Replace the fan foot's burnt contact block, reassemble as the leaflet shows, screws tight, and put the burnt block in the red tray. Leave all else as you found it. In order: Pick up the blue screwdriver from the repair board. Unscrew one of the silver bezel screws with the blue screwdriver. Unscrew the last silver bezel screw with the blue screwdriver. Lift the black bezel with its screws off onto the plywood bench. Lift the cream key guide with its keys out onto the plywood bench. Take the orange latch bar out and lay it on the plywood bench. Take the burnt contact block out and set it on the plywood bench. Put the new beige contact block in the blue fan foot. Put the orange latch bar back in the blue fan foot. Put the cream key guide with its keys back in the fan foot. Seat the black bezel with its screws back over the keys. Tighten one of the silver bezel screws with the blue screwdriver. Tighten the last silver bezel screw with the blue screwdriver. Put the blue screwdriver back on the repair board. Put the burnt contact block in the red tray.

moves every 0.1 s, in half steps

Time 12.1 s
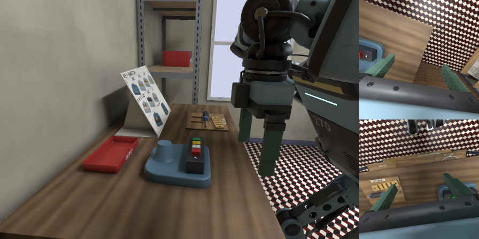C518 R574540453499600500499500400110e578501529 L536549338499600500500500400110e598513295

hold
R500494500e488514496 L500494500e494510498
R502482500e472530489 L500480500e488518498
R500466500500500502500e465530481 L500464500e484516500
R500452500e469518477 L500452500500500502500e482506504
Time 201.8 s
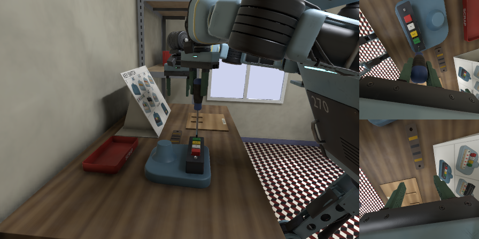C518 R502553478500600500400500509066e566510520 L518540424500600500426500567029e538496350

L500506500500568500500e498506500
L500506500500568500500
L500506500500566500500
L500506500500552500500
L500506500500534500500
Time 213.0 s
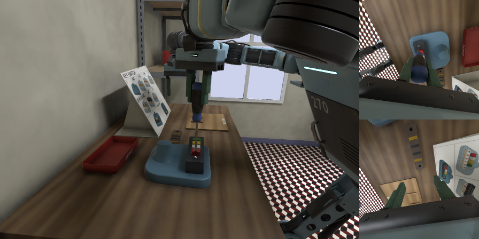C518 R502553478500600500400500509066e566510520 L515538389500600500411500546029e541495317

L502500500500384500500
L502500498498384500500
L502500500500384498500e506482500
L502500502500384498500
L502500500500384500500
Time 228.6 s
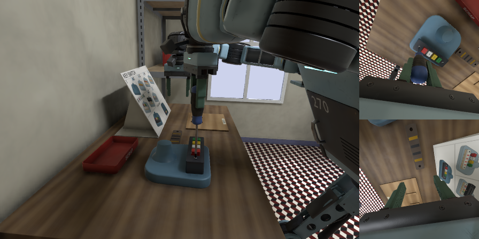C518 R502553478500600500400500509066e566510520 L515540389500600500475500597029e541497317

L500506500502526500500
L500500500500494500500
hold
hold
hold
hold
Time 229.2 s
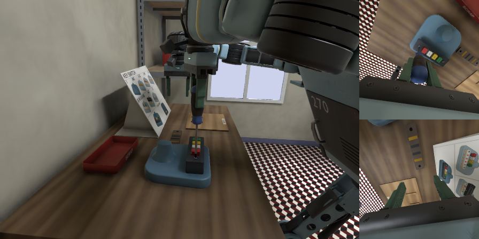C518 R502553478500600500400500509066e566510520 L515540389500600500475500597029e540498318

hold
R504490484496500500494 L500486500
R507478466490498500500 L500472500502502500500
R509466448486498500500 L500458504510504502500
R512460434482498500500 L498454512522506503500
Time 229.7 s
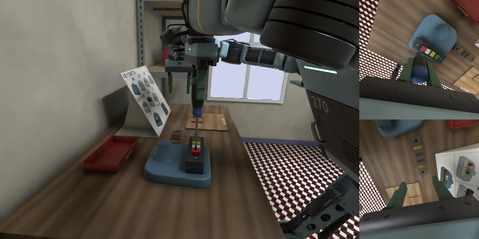C518 R503548470500600492400501508060e565509519 L515533390499600505477495597029e541496317

R514450420478498501500 L499456520544510505500e513510454
R516444412474496501500 L499460528562516504500e518534431
R515440406472496503500 L499460530572520506500e522552423
R517442405474498503500 L501460530572520508500
R518440407474496501500 L501458528568518508500
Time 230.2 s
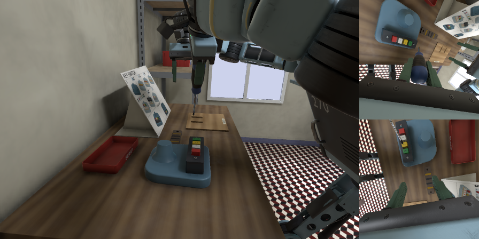C518 R508532446499595469400501505060e562506514 L515522397498580559495441580029e546505301

R518438407472496501500 L501462522558514506500
R516438408472498501500 L500478512534508503500
R516440408474496501500 L500492504
R516440410474496501500 L500498502502500500500
R518444409474498503500
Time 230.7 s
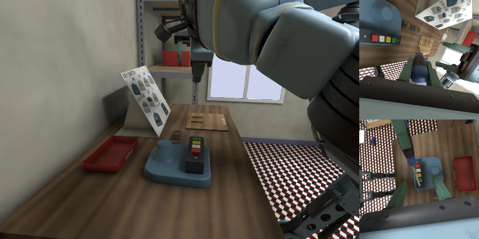C518 R513515421500585447400501501060e556504505 L515518400500566575500425566029e548514296

R514468414478498503500e485496470
R510500422484498500500
R504528436
R501544452496500500500
R499542466
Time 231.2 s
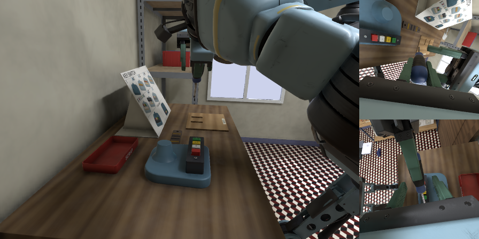C518 R515519403500579439400500500060e553506497 L515518399500566575500425566029e548514296

R499532478 L500500500
R502518488
hold
hold
hold
R500498504
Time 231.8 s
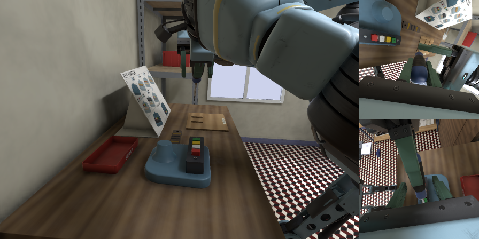C518 R515522401500579439400500500060e552509496 L515518399500566575500425566029e548514296

R500498504500500500460
R500498502500500500460
R500500502500500500460
R500500500500500500460
R500500500500500500468
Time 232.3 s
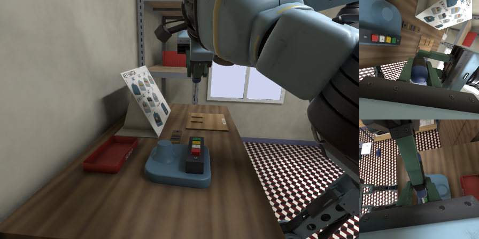C518 R515522401500579438400500500031e552509496 L515518399500566575500425566029e548514296

hold
hold
hold
L500500500500500500529
hold
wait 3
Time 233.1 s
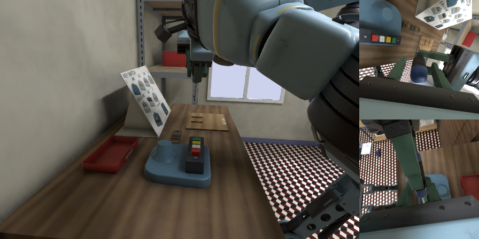C518 R515522401500579438400500500031e552509496 L515518399500566575500425566058e548514296

hold
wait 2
L500490490
L501480476
R500500500 L501468464e513484480
L499462456e515484478
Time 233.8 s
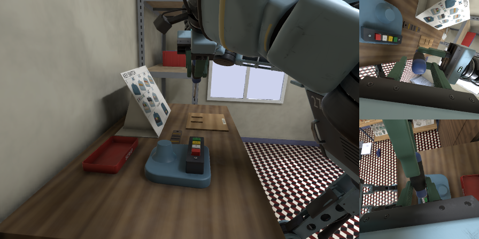C518 R515522401500579438400500500031e552509496 L515513394500566575500425566058e550512294

L499456450e515482480
R500500504500502498500 L499454448500502500500e519482475
R503506520502512494500 L499456452
R507516538506524486500 L499464458
R512522558507538480500 L499472470
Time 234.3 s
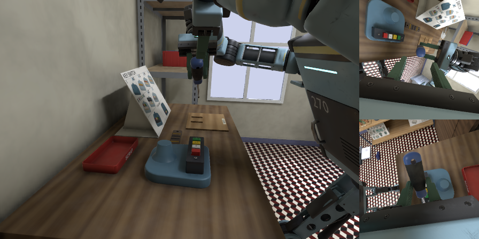C518 R516525407498580441401507513031e553509500 L515502381500566575500425566058e554508288

R514526574509548474500 L499480478
R516530586511554470500 L502490488
R516534590511558468500
R518536592511562468500e548492565 L500500500
R518536592511560466500
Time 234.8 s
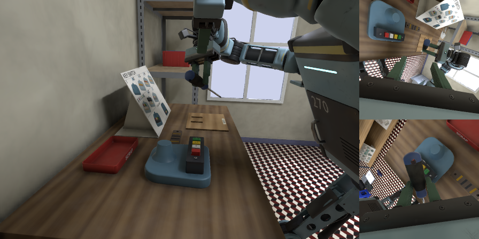C518 R520533430492587451428529563031e564509517 L515500379500566575500425566058e555507288

R518532592511560466500
R520534591513560466500
R520534591513560468500
R520534591511560468500
R520534591511560468500
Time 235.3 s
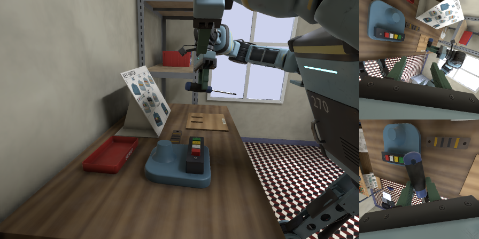C518 R525543455496593464484535592031e576509530 L515500379500566575500425566058e555507288

R520534591511562470500
R518534592511564476500e553502537
R516534592512566484500e559500536
R517532594512568488500e565504536
R518532592512568490500e561506530
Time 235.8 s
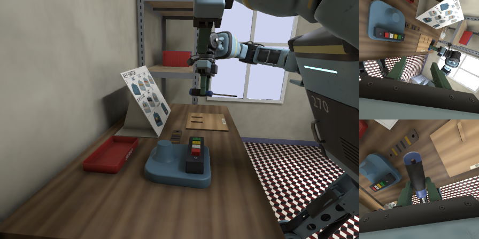C518 R530552481494597475547524585031e592510540 L515500379500566575501425566058e555507288

R518536592512568488500e555508525
R516534592512568488500
R516532592512568488500
R520534591512568488500
R520532591512568488500
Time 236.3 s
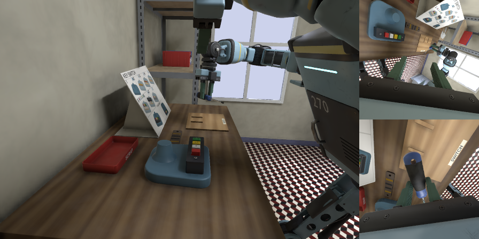C518 R534562506494599490591510540031e605513546 L515500379500566575500425566058e555507288

R520532589512566488500
R518538582512566488500
R516544570512564490500
R511556554508542494500
R507566536504518498500
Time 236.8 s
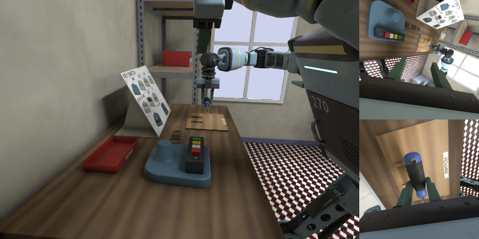C518 R538574525500600500600500491031e612516548 L515500379500566575500425566058e555507288

R504572518
R502568506
R500556500500500500500e492506498
R500538500e492500498
R500518500
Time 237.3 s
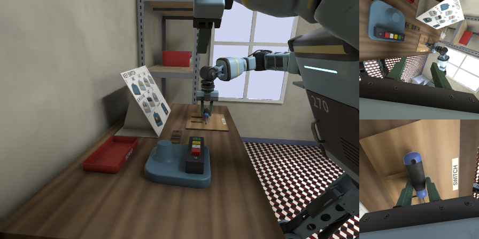C518 R539589526500600500599500489031e611518548 L515500379500566575500425566058e555507288

hold
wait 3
R500500500
R500504500
R500508500
R500510500
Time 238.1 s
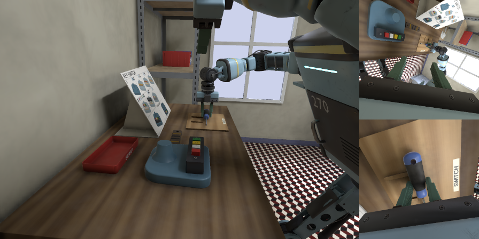C518 R539590526500600500599500489031e611519548 L515500379500566575500425566058e555507288

R500508500
R500508500
R500508500
R500508500
R500500500
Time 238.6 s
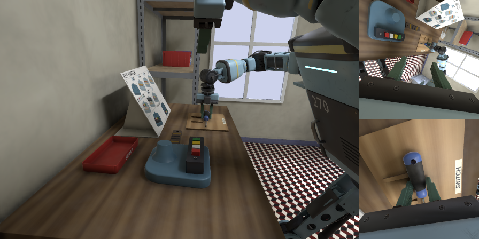C518 R539592526500600500599500489031e611519548 L515500379500566575500425566058e555507288

hold
hold
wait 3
R500500500500500500519
hold
hold
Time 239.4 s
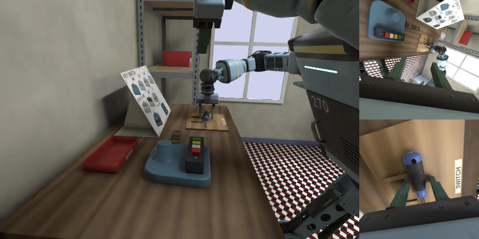C518 R539592526500600500599500490050e611519548 L515500379500566575500425566058e555507288

hold
hold
R500492500
R500480500
R500468500
R498462498
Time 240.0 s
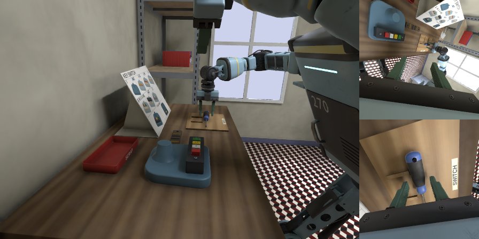C518 R539587527500600500599500489050e612518548 L515500379500566575500425566058e555507288

R500452498
R500438500500500500506
R492436488500490500500
R483444470500476500500
R477462461500454498500
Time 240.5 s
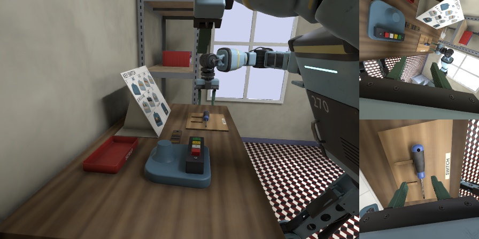C518 R536572522500600500600500502056e611516548 L515500379500566575500425566058e555507288

R473480457500434498500
R471492453498424500500e456492487
R469498449498420500500
R467500445500420500500
R466500443500422500500
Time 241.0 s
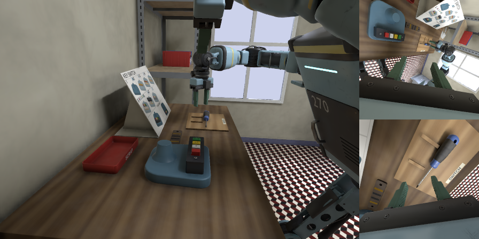C518 R528571508501600500573499568056e598515544 L515500379500566575500425566058e555507288

R464500443498422502500
R464500443498422500500e449496475
R466500443500422500500e449494473
R466500441500420500500e451496471
R466500443498420500500e449500467
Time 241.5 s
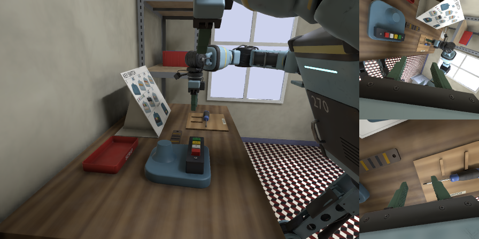C518 R519570492501600501507499600056e584514536 L515500379500566575500425566058e555507288

R464500443498422500500e453500467
R464502443498422502500e451500463
R464500441498420502500
R466500441498420500500
R466500443498422500500
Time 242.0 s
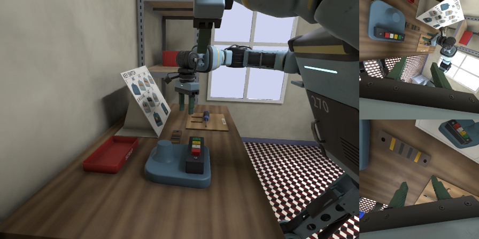C518 R510571476500600500438500578056e571514526 L515500379500566575500425566058e555507288

R466500443500422500500
R466500443500420502500
R469504447498420502500
R473508455498422500500
R477522465500442500500e475504465
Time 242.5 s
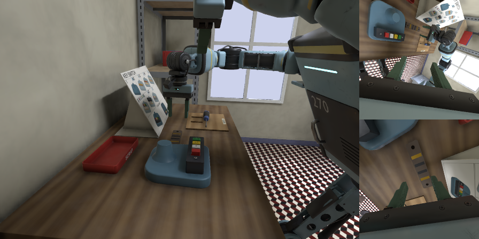C518 R502572462500600500401500517056e561516514 L515500379500566575500425566058e555507288

R481538472500470500500
R490542482500490500500
R498538494
R500524500
hold
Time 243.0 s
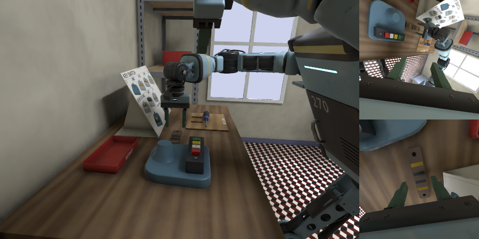C518 R500581459501600500400500509056e558519509 L515500379500566575500425566058e555507288

hold
R500516510
R503532520498500502500
R502548516
R500554506500500500500
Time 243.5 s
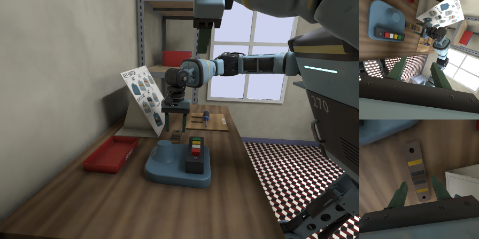C518 R500588462500600499400500509056e560522511 L515500379500566575500425566058e555507288

R500550500
R500536500
R500520500
hold
hold
R500500500500500500460
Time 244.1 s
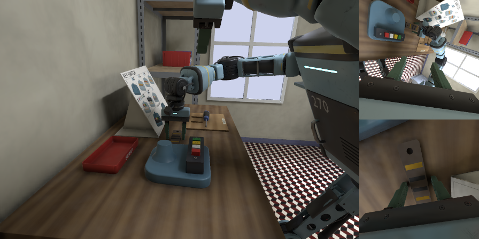C518 R500595462500600500400500509056e559526510 L515500379500566575500425566058e555507288

R500500500500500500460
R500500500500500500460
R500500500500500500460
R500500500500500500490
R500500500500500500490
R500500500500500500490
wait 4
R500486500
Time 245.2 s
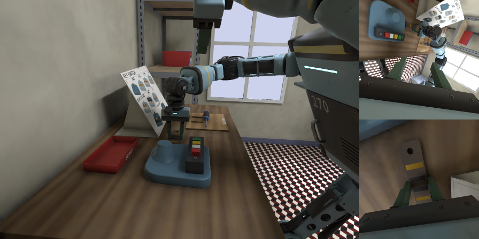C518 R500595462500600500400500509039e559526510 L515500379500566575500425566058e555507288

R500470500
R500452500
R502438500
R504424506
R506418516
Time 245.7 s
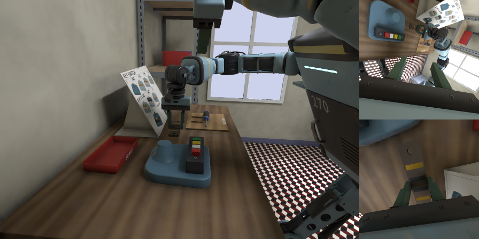C518 R500581463500600500400500509039e560520512 L515500379500566575500425566058e555507288

R519430540
R532450563e541470553
R540470581
R542486585
R542496583
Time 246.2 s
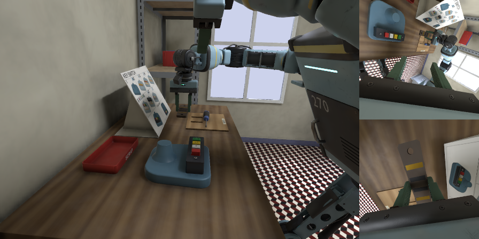C518 R509569480500600500400500509039e571514526 L515500379500566575500425566058e555507287

R538496579
R534496567
R527496555
R521496541
R515498532
